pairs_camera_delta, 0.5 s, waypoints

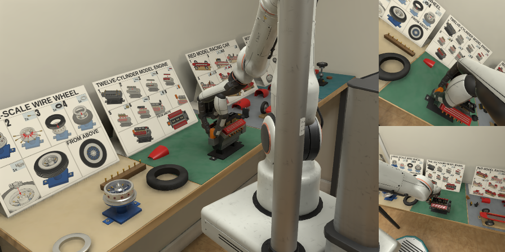R 79 12 1343, 1 92 40, -78 -24 57, 4, tips 24 47 177, 23 83 178, 9 63 98, -14 59 88, -31 58 79. Base. Camera 641, -5 -92 -38

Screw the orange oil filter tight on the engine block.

position x=+1 y=-1 z=+1 rotation rx=+0.3 ry=+0.0 rz=-0.2 thumb thumb_x=-18 thumb_y=+2 thumb_z=-1 index index_x=+14 index_y=+0 index_z=+0 middle middle_x=+0 middle_y=+0 middle_z=-1 ring ring_x=+0 ring_y=+0 ring_z=-1 little little_x=+0 little_y=+0 little_z=+0 | base forward=+0 left=+0 turn_left=+0.0
